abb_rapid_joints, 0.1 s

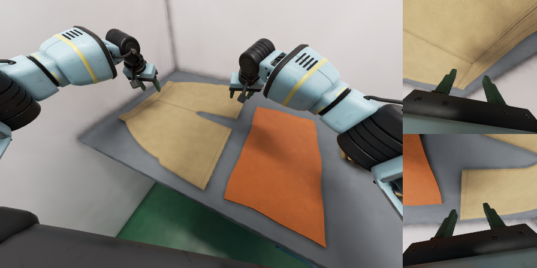R joints 118 11 -76 61 58 -79 47, 738 -82 916, 50 0 -86, -2 100 -1, 60. L joints 128 35 -94 60 -97 70 -152, 743 317 917, 42 1 -91, -1 100 1, 60. Torso joints 332. Base. Head 8 48. Camera 216 11 1230, 66 9 -74, 14 -99 0
T_ROB_R: MoveAbsJ [118.5,11.3,-76.1,60.8,57.9,-79.2,46.9], vmax, fine, tool0;
T_ROB_R: g_MoveTo 60.1;
T_ROB_L: MoveAbsJ [128.3,34.9,-94.2,60.1,-96.9,70.0,-152.3], vmax, fine, tool0;
T_ROB_L: g_MoveTo 60.3;
Set_torso [331.5];
Set_base [0.0,0.0,0.0];
Set_head [8.1,48.0];

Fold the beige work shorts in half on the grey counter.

T_ROB_R: MoveAbsJ [118.4,11.0,-76.1,59.8,58.0,-78.8,46.4], vmax, fine, tool0;
T_ROB_L: MoveAbsJ [128.1,34.3,-94.2,59.1,-96.7,69.9,-152.7], vmax, fine, tool0;
Set_base [4.5,-0.5,0.0];
